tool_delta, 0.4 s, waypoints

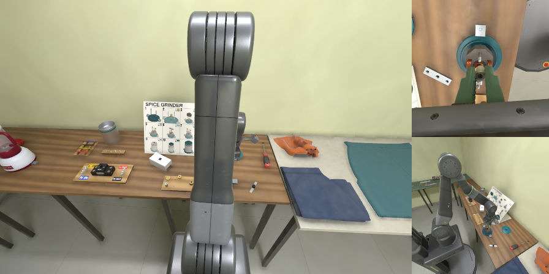R 106 591 519, -1 100 0, 9 0 -100, 12. Base. Camera 738, 0 64 76, 100 0 0

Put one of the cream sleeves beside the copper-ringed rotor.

R503500515500501500497 B501500500
